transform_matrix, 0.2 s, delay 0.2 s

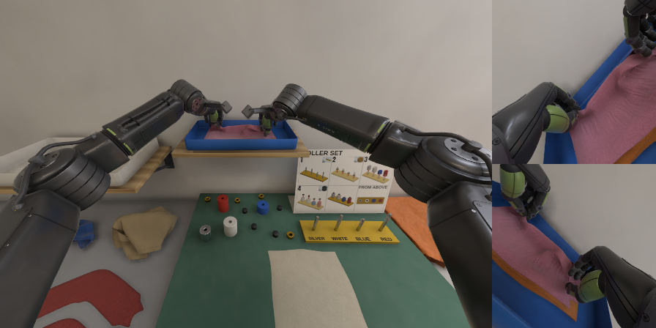R 713 -68 386, 41 0 -91, 89 21 40, 12, tips 15 34 124, 20 61 125, 4 61 125, -12 61 122, -28 63 109. L 749 114 392, 41 0 -91, -88 27 -40, 0, tips 16 -53 119, 22 -59 126, 4 -56 125, -12 -50 122, -28 -52 109. Base. Head 0 32. Camera 112 0 613, 85 0 -52, 0 -100 0
right matrix: -0.196 0.891 0.410 0.713 0.977 0.214 0.003 -0.068 -0.085 0.401 -0.912 0.386; gripper: 0.012; thumb: 0.015 0.034 0.124; index: 0.020 0.061 0.125; middle: 0.004 0.061 0.125; ring: -0.012 0.061 0.122; little: -0.028 0.063 0.109
left matrix: -0.244 -0.877 0.414 0.749 -0.963 0.268 0.000 0.114 -0.111 -0.399 -0.910 0.392; gripper: 0.000; thumb: 0.016 -0.053 0.119; index: 0.022 -0.059 0.126; middle: 0.004 -0.056 0.125; ring: -0.012 -0.050 0.122; little: -0.028 -0.052 0.109
base: 0.000 0.000 0.000
head: 0.003 0.550

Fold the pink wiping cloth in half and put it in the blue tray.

right matrix: -0.196 0.894 0.403 0.699 0.977 0.214 0.000 -0.069 -0.086 0.393 -0.915 0.382; gripper: 0.003; thumb: 0.016 0.042 0.122; index: 0.021 0.058 0.124; middle: 0.004 0.058 0.124; ring: -0.012 0.056 0.122; little: -0.028 0.059 0.109
left thumb: 0.021 -0.079 0.101; index: 0.019 -0.033 0.114; middle: 0.005 -0.043 0.119
head: 0.006 0.551
